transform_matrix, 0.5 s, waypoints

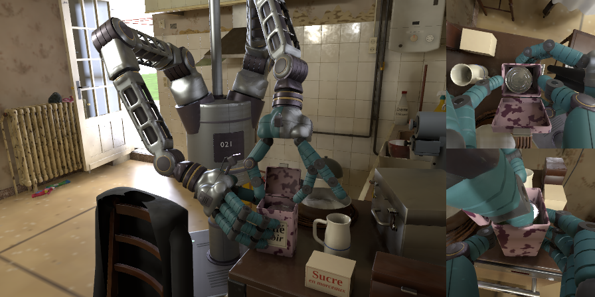R 831 -72 74, 53 72 -44, 81 -59 1, 79, tips 0 -55 232, 37 53 235, 0 53 235, -37 53 235. L 843 -49 169, 33 -23 -92, -58 -82 0, 76, tips 0 53 232, 37 -160 210, 0 -51 234, -37 -160 210. Camera 1630 -404 539, -93 24 -27, 26 97 -3
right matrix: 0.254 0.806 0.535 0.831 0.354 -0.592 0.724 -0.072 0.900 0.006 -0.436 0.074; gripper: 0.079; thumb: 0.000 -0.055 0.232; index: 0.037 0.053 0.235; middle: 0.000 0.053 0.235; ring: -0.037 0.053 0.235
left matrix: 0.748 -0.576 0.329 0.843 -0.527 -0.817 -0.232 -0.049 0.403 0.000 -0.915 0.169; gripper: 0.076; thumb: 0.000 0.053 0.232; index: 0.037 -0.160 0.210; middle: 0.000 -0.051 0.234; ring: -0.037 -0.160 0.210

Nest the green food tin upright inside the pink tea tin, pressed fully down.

right matrix: 0.255 0.806 0.535 0.832 0.353 -0.592 0.724 -0.072 0.900 0.004 -0.436 0.074; gripper: 0.064; thumb: 0.000 -0.037 0.228; index: 0.037 0.043 0.233; middle: 0.000 0.043 0.233; ring: -0.037 0.043 0.233
left matrix: 0.768 -0.576 0.282 0.843 -0.540 -0.818 -0.200 -0.051 0.345 0.002 -0.938 0.170; gripper: 0.034; thumb: 0.000 0.031 0.232; index: 0.037 -0.165 0.207; middle: 0.000 -0.029 0.235; ring: -0.037 -0.165 0.207
